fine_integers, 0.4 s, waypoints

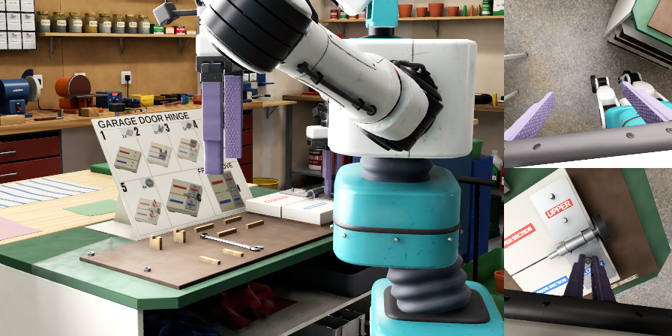R 174 -662 65, 0 0 -100, -92 -39 0, 12. L 280 220 283, 0 0 -100, 0 -100 0, 128. Base. Camera 85 1201 437, 16 -97 -17, -99 -16 0
17364,-66155,6506,26153,-17358,9,1204,27996,21980,28323,31416,-1,0,12800,0,0,0

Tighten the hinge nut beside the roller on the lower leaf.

17400,-66181,6556,15294,-27428,30,4,28047,22012,28253,31415,0,-2,12800,-12,0,4
